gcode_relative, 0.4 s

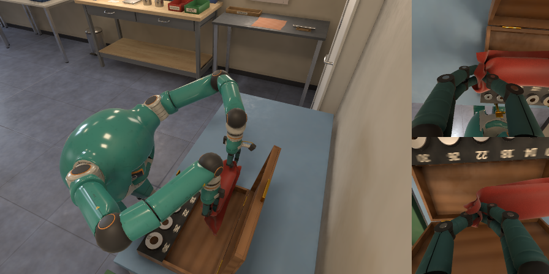R 517 -118 153, 0 1 -100, 1 100 1, 0, tips 0 -11 145, 12 2 146, -12 2 147. L 516 116 151, 0 0 -100, 0 -100 0, 1, tips 0 8 146, 12 -9 147, -12 -11 146. Base. Camera 694 -568 931, -29 68 -67, 92 40 0

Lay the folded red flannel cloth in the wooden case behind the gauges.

T2 G91 G1 X0.0 Y0.0 Z0.0 A0.0 B0.0 C0.0 S0.0
M100 (base) -3.4 -47.6 0.0
